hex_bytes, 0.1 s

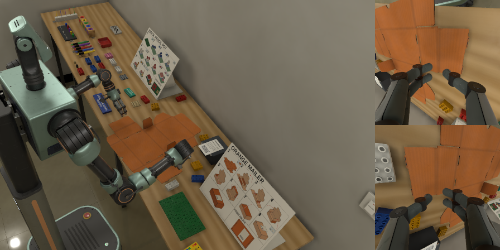R 8 1317 1110, -20 87 45, -61 -47 64, 20, tips 0 -19 146, 12 18 147, -12 18 147. L -288 1317 1451, 40 87 -28, -51 47 72, 19, tips 0 19 145, 12 -18 147, -12 -18 147. Base. Camera 2158, 4 69 72, 100 -6 0

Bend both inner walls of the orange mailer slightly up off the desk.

82578480B800800800D7480080080080080080080080080083A87380A800800800D7A800800800800800800800800800800800800
